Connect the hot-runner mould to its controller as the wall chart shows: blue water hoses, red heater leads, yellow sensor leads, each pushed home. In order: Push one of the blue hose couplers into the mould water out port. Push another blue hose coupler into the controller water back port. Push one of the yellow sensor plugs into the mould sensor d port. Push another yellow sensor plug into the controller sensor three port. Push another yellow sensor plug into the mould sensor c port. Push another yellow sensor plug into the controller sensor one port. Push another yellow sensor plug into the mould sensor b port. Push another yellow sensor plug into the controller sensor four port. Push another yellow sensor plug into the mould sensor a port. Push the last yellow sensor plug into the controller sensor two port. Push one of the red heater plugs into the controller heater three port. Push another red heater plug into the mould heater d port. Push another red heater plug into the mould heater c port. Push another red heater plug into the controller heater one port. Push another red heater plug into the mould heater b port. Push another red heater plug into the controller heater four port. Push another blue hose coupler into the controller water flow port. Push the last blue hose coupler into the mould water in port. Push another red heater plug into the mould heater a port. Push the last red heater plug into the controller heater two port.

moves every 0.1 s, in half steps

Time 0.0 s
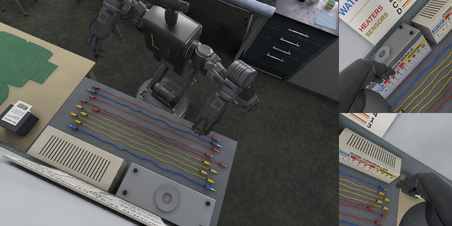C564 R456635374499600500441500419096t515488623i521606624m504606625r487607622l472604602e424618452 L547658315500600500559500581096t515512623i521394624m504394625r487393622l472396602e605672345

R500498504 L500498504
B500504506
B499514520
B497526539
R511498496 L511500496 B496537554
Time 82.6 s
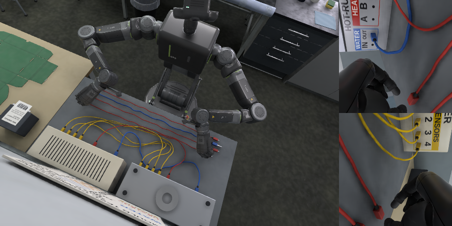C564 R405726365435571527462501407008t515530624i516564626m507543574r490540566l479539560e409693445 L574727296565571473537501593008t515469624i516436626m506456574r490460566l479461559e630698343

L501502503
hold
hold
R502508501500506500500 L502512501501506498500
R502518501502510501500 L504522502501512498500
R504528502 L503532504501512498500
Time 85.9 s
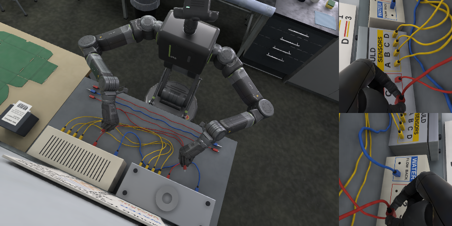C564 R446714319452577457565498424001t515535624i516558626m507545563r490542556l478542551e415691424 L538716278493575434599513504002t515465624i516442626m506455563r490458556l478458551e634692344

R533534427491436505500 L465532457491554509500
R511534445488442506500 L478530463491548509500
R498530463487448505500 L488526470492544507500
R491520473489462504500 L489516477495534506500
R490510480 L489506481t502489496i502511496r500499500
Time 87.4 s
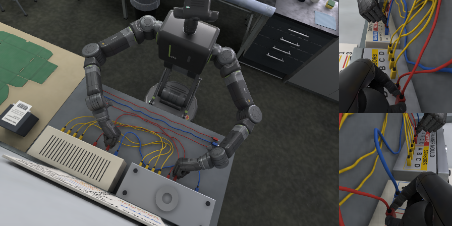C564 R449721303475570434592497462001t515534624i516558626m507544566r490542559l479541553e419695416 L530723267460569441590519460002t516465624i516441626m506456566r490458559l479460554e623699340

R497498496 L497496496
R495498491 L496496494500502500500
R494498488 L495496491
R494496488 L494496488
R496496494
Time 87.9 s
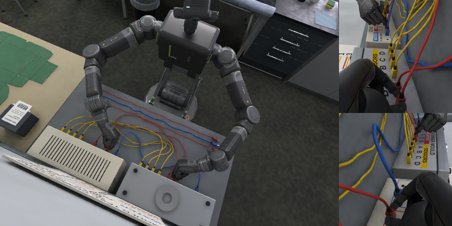C564 R448721301475570434592497462001t516534624i516558626m507544566r490542559l479541553e421695414 L529722265458570442589519458002t517465624i516441626m506456566r490458559l479460554e620699339

Rt501507498i501493498m500500499 Lt499494498i501507498r500500499
Rt500509497i501492497r500500499l500501499 Lt499492498i501509497m500500499l500499499
Rt500510497i501490497m500501498r500501498l500501498 Lt499491497i501510496m500500498r500499498l500499498
Rt500511497i501489497m500501498 Lt499490497i502511496m500499498r500499498
Rt501512496i502488496r500501498 Lt500488496i502512496m500499498r500499498
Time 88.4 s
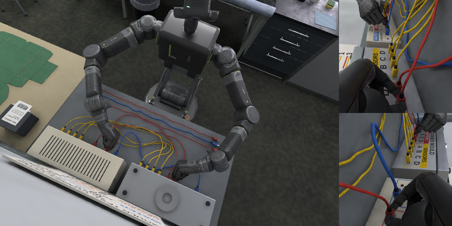C564 R448721300475570434592497462001t516535624i516558626m507545564r490543557l478542552e421695414 L529722265458570442589519459001t517465624i516442626m506455564r490458557l478459552e619699339

R496500498t502521492i504479491r500500499 L499498497t501480492i504520492m500500499
R494500495t503531486i506469484 L498498495t502470486i506530485
R492500494t503532485i506469483 L497500492t502469485i505532483
R490498493i505469483m500500499 L495500491i504533482
R487500489 L497500488i506533483l500500499
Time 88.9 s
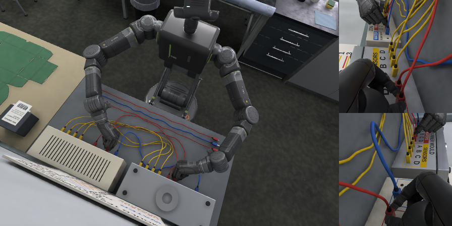C564 R448721300475570433593497462000t517536624i516557625m507545564r490543556l478542551e421695413 L529722264458570442589519458000t517463623i516442626m507455563r490457557l478459552e618699338

R486502489 L496500485m500500499
R485502486 L497500483
R486502487 L496502480
R487502485 L496500480
R486502487 L498500481
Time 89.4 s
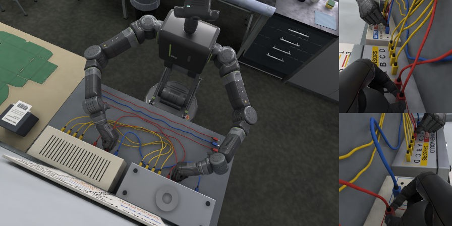C564 R447721299476571434593497463000t517536624i517557626m507545563r490543556l478542551e422695411 L528723263458570443589519458000t517462623i516441626m507455563r490457556l478459551e616699338

R485502484
hold
Ri506468482l500500499 L497500483
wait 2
R492502498 L499498497
R497502510 L502498510e524494505
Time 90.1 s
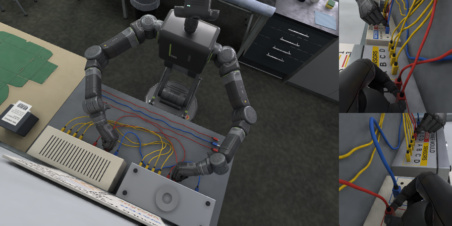C564 R447721299476571434593497463000t517536624i516557625m507545563r490543556l478542551e422695411 L529722263458570442589519458000t517463623i516442626m507455563r490457556l478459551e616699337

R499502511 L502496510
L502496510
R499498506500502500500 Lt503473488i506530485l500499500
R497498505 Lt503476489i505527487r500499499
Lt504474488i506529486
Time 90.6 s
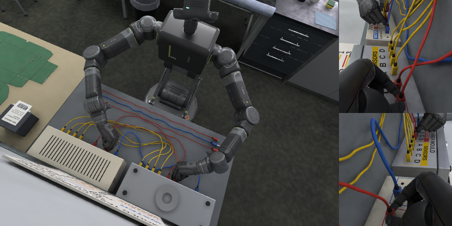C564 R447722299475570434592497462000t516536624i516557625m507545563r490543556l478542551e421695413 L529723263458570442589519459000t516463624i516442626m507455562r490457556l478458551e619699338

Lt504471486i506531484
R497496505t502516494i503483493 L500494504t502485495i503517494
R497494505t501500500i500499500 L500490504t500501500i501500500
R498486508500506500500t500499500i500501500 L501482507498494499500i500499500
R502474510499516502500t500498500i500501500e491476505 L502474510496484498500t500501500i499499500
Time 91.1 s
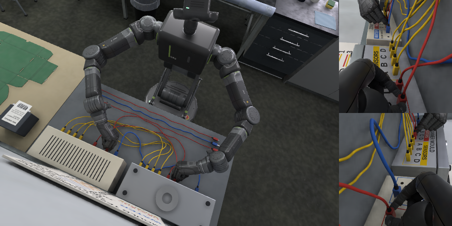C564 R447721300473570434591497460003t516535624i515561626m507545563r490543556l478542551e421695413 L529721263460569440590518461003t516466624i516440626m507455562r490456556l478458551e619698338

R504462520497530501500t500498500i500500499 L505464518495470497500t500501500i499498500
R504456533496542503500t500497500i500500499 L511460528495460497500t500502500i500497500
R500458551496548503500t500497500i500503500m500500502r500498502l500499501 L519460538495454497500t499504500i499497499m500501505r500500503l500501501
R489460568498552504500m500500504r500499504l501498505 L531464546495452497500m500501504r500501504l501502505e549476522
R475466584499552502500m499499504l501499504 L543470550495450496500m500501507r500503507l501502506e544492524
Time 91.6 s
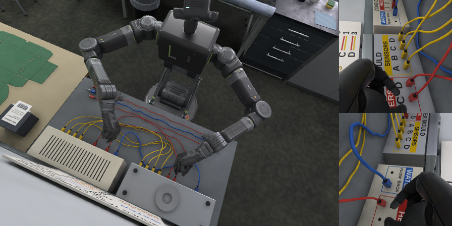C564 R446712310451568446572498431007t515531624i516563626m507545566r490541559l478540554e416689419 L534713270484567428599515491008t515469624i515437625m507457567r490457559l478460554e630690342

R461476599499552502500m499499507r500499506l501499506 L562476555495446496500m500500504r500502504l501501503
R451488610499550502500m500500504r500499505 L579482558496442494500l500500502
R445498613501548503500t500499501m500501504r500499505l500499504 L592490562496442494500m500500502r500500502l500500502
R443502613502546501500m500500502r500500502l500500502 L598498563499444493500
R442508612502544501500m500500502r500500501 L601508562501446494500m500500502r500500502l500500502
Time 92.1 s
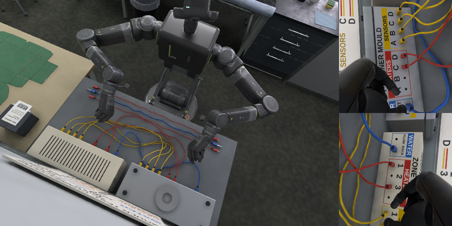C564 R434710336433567468541498409008t515530625i516563626m506544572r490540566l479539559e411689433 L555710284519565427594510534008t515469624i515436625m507457571r490459564l478460558e642690349

R438516614503546499500m500500502 L602518560503444493500m500500502r500500502
R437524616503548499500m500500502 L598524559505442494500m499500502
R440528611504548497500 L589530554507442495500m499500502r500501501l501501501
R443534604505552498500 L578534546508442497500m500499502
R451538592505556498500e498500528 L561538539508444497500m500499501e486508489
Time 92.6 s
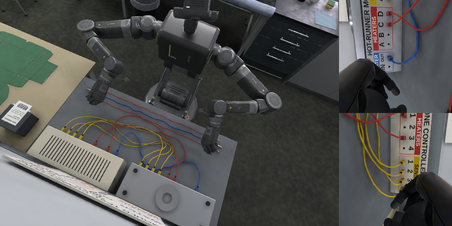C564 R420715362427568496504499400008t515530625i516563626m506544574r490540566l479539560e407689450 L578717297550567445570506571008t515469624i515436625m506457574r490460566l479461560e648691354

R467540573504558497500 L545538526510444498500e472508475
R478538554503556495500 L531536519510448498500
R491534533503550495500 L519530511509452500500
R498530519503542495500 L509528509508460502500
R501528507501526498500 L502526505
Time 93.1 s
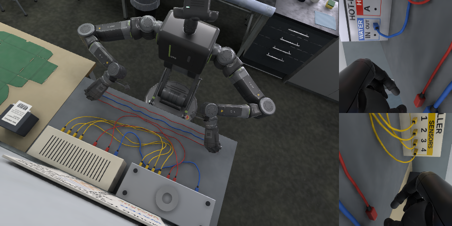C564 R416724372434571525465500406008t515530625i516563626m506544574r490540566l479539560e408692447 L584725302565570471539502592008t515469624i515436625m506456574r490460566l479461560e640694349

R503526504 L501526503502490501500
R503518504502502501500
L501506503
hold
hold
R499500502 L502502501
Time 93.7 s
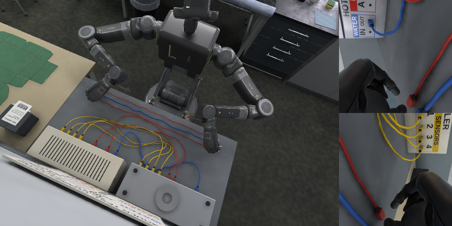C564 R416727372434570527463501407008t515530625i516563626m506544574r490540566l479539560e409694445 L584728302566570473537501593008t515469624i515436625m506456574r490460566l479461560e639696348

R498508504 L504510500
R498516508 L507520499
R498524508 L504526500
R502524505 L502526501
R502518501 L499518502
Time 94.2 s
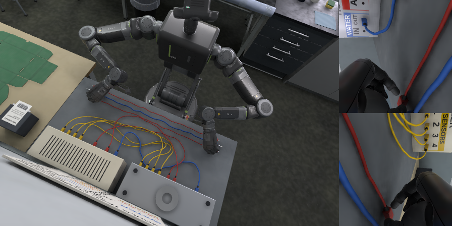C564 R416732373434570527463501407008t515530625i516563626m506544574r490540566l479539560e409695446 L585733302566570473537501593008t515469624i515436625m506456574r490460566l479461560e640698349

hold
hold
hold
Rt500504500i500496500 L501500503t500499500i500502500
R499500502t500506500i500494500 Lt500496500i500504500
Rt500506500i500494500 L502502501i500504500
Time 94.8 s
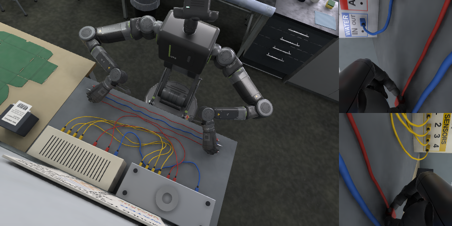C564 R416732373434570527463501407003t515534625i516559626m506544574r490540566l479539560e409696446 L584734302566570473537501593005t515467624i515438626m506456574r490460566l479461560e640698349

Ri501495500 Li500505500
Rt500505498i501495498m500500499 L504500502t500497500i501506500
R500494500t501509496i502490496m500500497r500500498l500500498 L503496504503502499500i501506500
R503484499499490497500t501513496i502487495r500500497l501500497 L501486503502510501500t500499499i501504498
R506470496495478496500t501512496i502488496m500500497r500500497 L495472502500522504500t501494498i502508497m500500498r500500498l500500498
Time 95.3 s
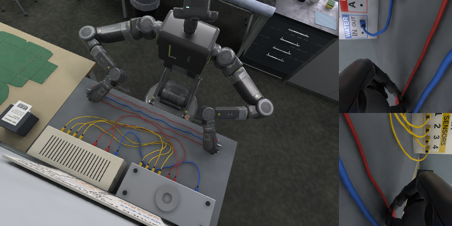C564 R416731372434571525466501406001t515535624i516558626m506544572r490540563l479539557e409695447 L584733302564571471541501591003t515467624i516442626m506456574r490460566l479461560e640698350

R508454488494462495500m500500497r500500497l501501497 L485454499500538509500t501492498i501508497m500500497r500500497l501500497
R511444477492452494500t501508497i501492497m500500497r500500497 L474442494499548511500t501495499i500504499m500500497r500500497
R516438457493444492500t501506498i501493497m500500497r500500497l500500498 L458436482499556511500t501494498i500505498m500500497r500500497l501500497
R522438437491442491500t501508498i501492497m500500497r500500497l500500498 L444438469499558511500t501493498i501506498m500500497r500500497
R527442416493440492500t501510497i501491497m500500497l500500498 L431444455500560509500t501492498i501508498m500500497r500500497l500500498
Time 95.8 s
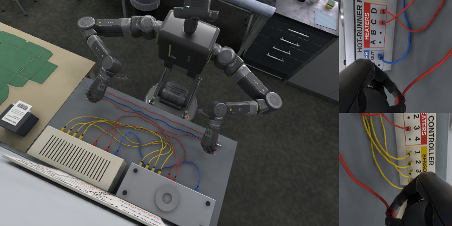C564 R419719362435575494505496400002t515534624i516558625m507544567r490540559l479540554e407689456 L574720297542575449573505568002t515466624i516442625m506456569r490460561l479461555e648691355

R533450400492438494500t502511497i502490497m500500497r500501498l500501498e499484479 L421452444499562511500t501491497i501509497m500500497r500500497l500500498e495482491
R535464390492438494500t502512496i502489496m500500497 L415464437499562511500t501490497i502510497m500500497l500499498
R532476384491438496500r500501498l500501499 L413476431497562510500i502510496m500500497r500499498l500499498
R525492383491438496500m500501498r499501499l500501499 L415490432497562507500m500500497
R519504387492438498500 L419504432497562507500m500500497r499499499l500499499
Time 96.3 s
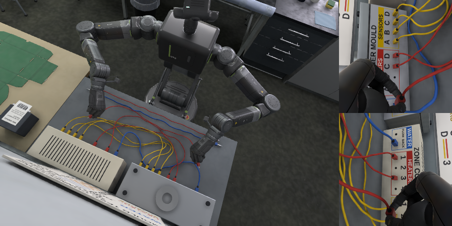C564 R427713335449576460552490415001t515535624i516558625m507545563r490542557l478541552e408688447 L553714281509576436596510525002t515465624i516442625m506456565r491459558l479460552e643689350

R511518399489438499500r500501499 L429516435494562508500
R506526414489440499500 L440524440494560508500m500499499r500499499l500499499
R496532434487442498500 L456530448491558509500
R491534449489446499500 L470532457491554509500
R487530463488452501500 L483530467491548509500r499499499l500499499
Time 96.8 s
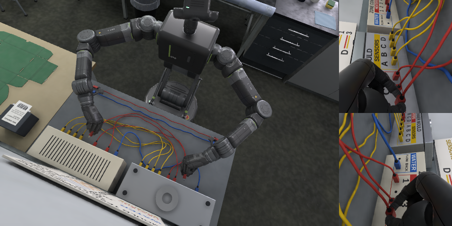C564 R427719317474573436584485448001t515535624i516558625m507545562r490542556l478542551e410692436 L540721268474572436596517479002t515465624i516442625m506455563r490458557l478459551e634694344

R491520473488458501500 L490520475492542507500
R492510480491472500500 L492510480495528506500t502491497i501508497r500499499
R494502484t501510497i501490497r499501500 L493502483496514503500t501492498i500507498
R496498489t501506499i500494499 L494500490t501496499i500503499r500499500l501501501
Rt501505499i500495499m500499502r500500501l500500501 L497498496m500501502r500500502l501501502
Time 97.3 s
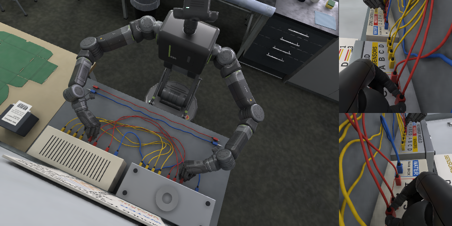C564 R426721312484569430591483463002t515535624i516559626m507545562r490543556l478542551e414698429 L538723264462569439591519464002t516465624i516441625m506455563r490457556l478458551e627699342

Ri501494498m500499503r500499502l501499502
Rm500499503r500499502 Li501505499m500501502r500501502l500501502
hold
hold
R498498499500494500500 L501496498503502499500
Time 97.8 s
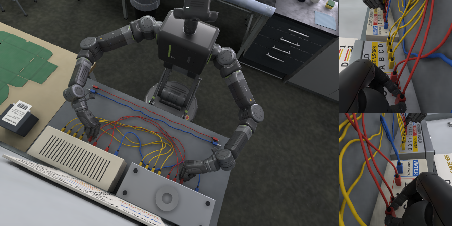C564 R426721312484569430591483463001t516535624i516559626m507544566r490542558l479541553e414698429 L538723264462569439591518464002t516465624i516441626m506456565r490458559l478460553e626699342

R495498496503490499500m500500501r500500501 L500494496505506498500t500496499m500500501
R493498492503490499500 L497494492
R494498490 L496496489
R494498488 L496498489t500495499i501506498
R494496488 L496496489
